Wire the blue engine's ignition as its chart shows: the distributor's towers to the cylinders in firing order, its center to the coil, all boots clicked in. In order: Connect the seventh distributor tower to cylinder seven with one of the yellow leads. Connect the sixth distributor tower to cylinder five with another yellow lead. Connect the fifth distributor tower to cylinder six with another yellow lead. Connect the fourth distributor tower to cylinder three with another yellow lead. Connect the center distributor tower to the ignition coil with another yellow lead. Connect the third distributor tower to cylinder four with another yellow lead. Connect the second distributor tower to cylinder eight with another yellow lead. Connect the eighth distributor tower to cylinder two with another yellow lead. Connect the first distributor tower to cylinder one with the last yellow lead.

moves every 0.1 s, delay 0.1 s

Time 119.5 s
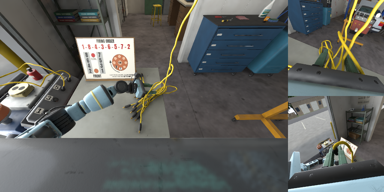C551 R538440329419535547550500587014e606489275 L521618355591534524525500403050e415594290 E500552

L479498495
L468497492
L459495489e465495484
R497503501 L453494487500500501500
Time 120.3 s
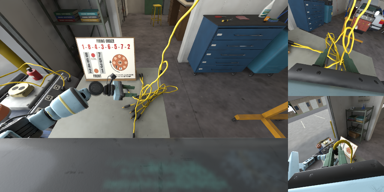C551 R534444331420538546550500587014e605489276 L488614347589538524526500403050e390590277 E500552

R472534512496500493500e493503508 L441489485499501504500e464476473
R473534512496500493500e491503510 L442488486499501504500
R473533512496500493500e488502511 L444486486498500505500
R473534513496500493500 L452480488498500506540
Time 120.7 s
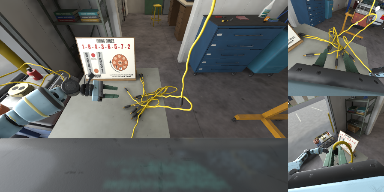C551 R523459336425549544550500587014e603491280 L462609341587544523526500403050e374580265 E500552

R472534512496500493500 L466468492498500508500
R474533513496500493500 L480460495497501510500
R476531512496500493500 L491453498496500512500
R481525509497500494500 L497456499497500511500
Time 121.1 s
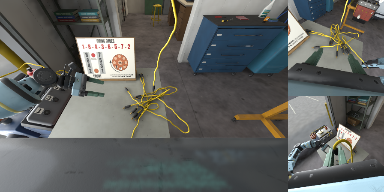C551 R511473342430560540550500587014e596493285 L449595338580556521525500403088e366568259 E500552

R488516506498500496500 L499469500498500507500
R494508503 L500483500499500504500
R497503501 L500493500
hold
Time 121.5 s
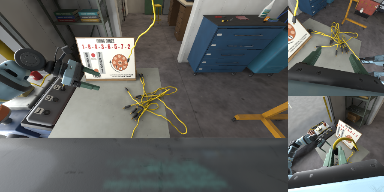C551 R506480344433564539550500587014e591493288 L449583338574564520526500403090e366562263 E500552

hold
hold
hold
hold
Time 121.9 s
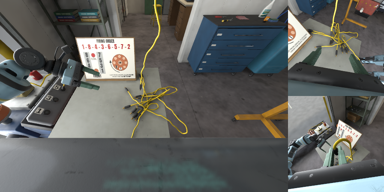C551 R506479344433564539550500587014e591494288 L449583338574564520526500403090e366562263 E500552

hold
hold
hold
hold
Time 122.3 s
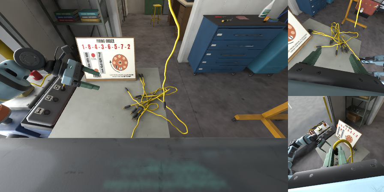C551 R506479344433564539550500587014e591494288 L449583338574564520526500403090e366562263 E500552

hold
hold
hold
hold
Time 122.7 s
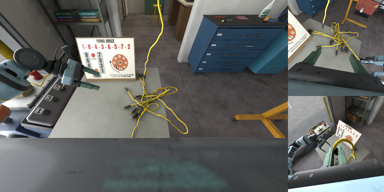C551 R506479344433564539550500587014e591494288 L449583338574564520526500403090e366562263 E500552

hold
hold
hold
hold
